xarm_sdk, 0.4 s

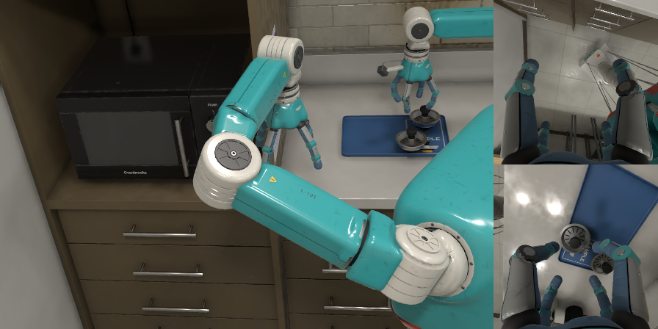R 413 -421 157, 2 -1 -100, 13 -99 2, 66, tips 0 -40 123, 40 0 123, 0 40 123, -40 0 123. L 405 108 304, 0 0 -100, 0 -100 0, 126, tips 0 73 123, 73 0 123, 0 -73 123, -73 0 123. Base. Camera -323 985 1073, 57 -59 -57, -76 -64 -9
right.set_servo_cartesian([412.5, -420.7, 156.5, 179.1, -0.8, 7.7])
right.set_gripper_position(447)
right.move_thumb(0.0, -39.9, 123.3)
right.move_index(39.9, 0.0, 122.9)
right.move_middle(0.0, 39.9, 123.0)
right.move_ring(-40.1, 0.0, 123.0)
left.set_servo_cartesian([404.6, 108.3, 304.3, -180.0, 0.0, 0.0])
left.set_gripper_position(850)
left.move_thumb(0.0, 72.7, 123.1)
left.move_index(72.8, 0.0, 123.1)
left.move_middle(0.0, -72.8, 123.1)
left.move_ring(-72.8, 0.0, 123.1)
base.move(0.0, 0.0, 0.0)

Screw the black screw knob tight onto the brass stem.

finish()
